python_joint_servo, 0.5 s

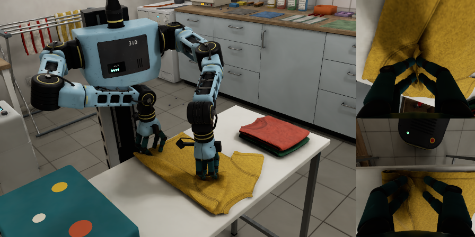R joints 86 22 -106 112 80 -73 -13, 351 -12 19, -1 3 -100, -26 97 3, 31, tips 19 -24 131, 19 23 131, -19 23 131, -19 -23 131. L joints 87 7 -105 49 92 -76 0, 602 84 33, 6 7 -100, -73 68 0, 0, tips 19 7 131, 19 -8 131, -19 -4 131, -19 12 130. Torso joints 659. Base. Camera 1337 -338 688, -81 36 -47, 44 90 -6
right.servo_j([1.510, 0.381, -1.853, 1.960, 1.404, -1.280, -0.222])
right.gripper.move(0.031)
right.move_thumb(0.019, -0.024, 0.131)
right.move_index(0.019, 0.023, 0.131)
right.move_middle(-0.019, 0.023, 0.131)
right.move_ring(-0.019, -0.023, 0.131)
left.servo_j([1.510, 0.127, -1.831, 0.860, 1.602, -1.326, -0.005])
left.gripper.move(0.000)
left.move_thumb(0.019, 0.007, 0.131)
left.move_index(0.019, -0.008, 0.131)
left.move_middle(-0.019, -0.004, 0.131)
left.move_ring(-0.019, 0.012, 0.130)
torso.move(0.659)
base.move(0.000, 0.000, 0.000)

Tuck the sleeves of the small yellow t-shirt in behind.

right.servo_j([1.507, 0.383, -1.855, 1.959, 1.401, -1.277, -0.225])
right.gripper.move(0.033)
right.move_thumb(0.019, -0.025, 0.132)
right.move_index(0.019, 0.024, 0.131)
right.move_middle(-0.019, 0.025, 0.131)
right.move_ring(-0.019, -0.025, 0.131)
left.servo_j([1.489, 0.128, -1.815, 0.828, 1.620, -1.324, -0.043])
left.move_thumb(0.019, -0.020, 0.112)
left.move_index(0.019, 0.030, 0.100)
left.move_middle(-0.019, 0.031, 0.099)
left.move_ring(-0.019, -0.025, 0.103)
